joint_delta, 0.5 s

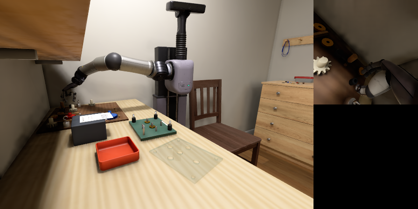R joints 125 68 -108 79 -71 60 111, -85 -707 841, 0 0 -100, -2 -100 0, 30, tips 12 18 104, 20 61 105, 6 61 105, -8 34 55. Torso joints 645. Base. Camera 945 -478 1043, -92 32 -25, 33 95 0

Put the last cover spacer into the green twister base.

R503512555499510450465494t501503500i500497500m500496500r500500500
